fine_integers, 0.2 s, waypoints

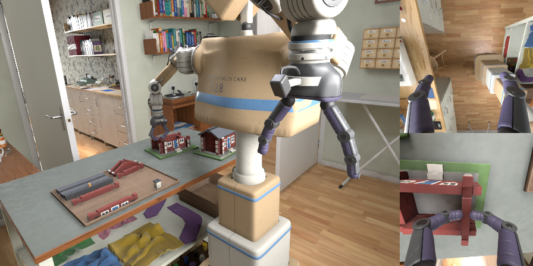R -64 -657 80, 0 -3 -100, 99 -15 1, 10, tips 0 -14 129, 0 13 130. L 408 391 398, 0 0 -100, 0 -100 0, 126, tips 0 75 146, 0 -74 147. Base. Camera 809 569 575, -67 -68 -30, -70 71 -5
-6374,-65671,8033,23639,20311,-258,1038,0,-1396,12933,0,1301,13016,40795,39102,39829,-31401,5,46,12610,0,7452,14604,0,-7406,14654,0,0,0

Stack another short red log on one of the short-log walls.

-6366,-65680,7958,23637,20312,-256,1946,0,-1911,12913,0,1707,13022,40835,39083,39818,-31409,5,30,12610,0,7452,14604,0,-7406,14654,-7,-1,0
